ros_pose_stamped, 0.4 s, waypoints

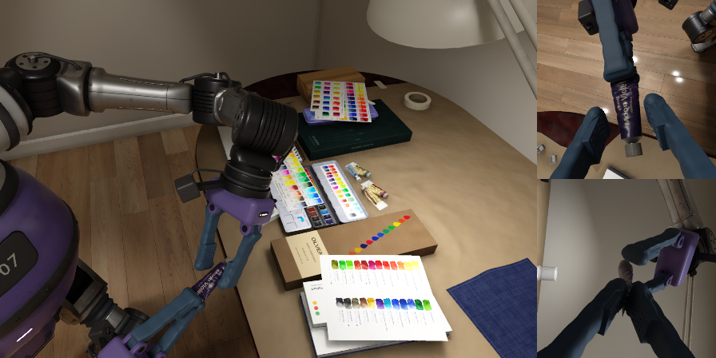R 509 58 231, 30 91 27, -4 -27 96, 2. L 524 106 256, -8 -55 -83, -95 28 -9, 34. Camera 734 -160 726, -33 66 -67, 90 44 0
right_pose: {position: {x: 0.5091, y: 0.0577, z: 0.2306}, orientation: {x: 0.109, y: 0.594, z: 0.790, w: 0.108}}
right_gripper: {position: 0.0020}
left_pose: {position: {x: 0.5237, y: 0.1064, z: 0.2559}, orientation: {x: 0.561, y: -0.775, z: 0.206, w: 0.203}}
left_gripper: {position: 0.0336}

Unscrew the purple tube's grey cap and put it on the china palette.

right_pose: {position: {x: 0.5092, y: 0.0577, z: 0.2308}, orientation: {x: 0.109, y: 0.593, z: 0.790, w: 0.108}}
right_gripper: {position: 0.0000}
left_pose: {position: {x: 0.5274, y: 0.1179, z: 0.2544}, orientation: {x: 0.517, y: -0.740, z: 0.287, w: 0.322}}
